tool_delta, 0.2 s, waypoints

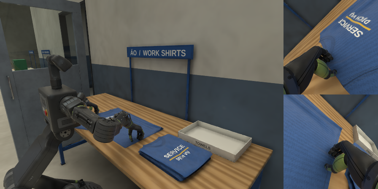R -62 603 1062, 1 100 1, 77 -1 64, 37, tips 15 20 125, 21 71 126, 4 72 125, -12 72 121, -28 73 109. L -468 604 1531, 1 100 1, -76 1 -65, 37, tips 15 -18 125, 21 -70 126, 4 -71 125, -12 -72 122, -27 -73 109. Base. Camera 619, -1 26 96, 100 3 0

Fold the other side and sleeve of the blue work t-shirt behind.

R500504502500500500490t500506500i500493500m500495500r500495500l500495500 L500497503500500500491t500495500i500505500m500505500r500506500l500505500 B500500500
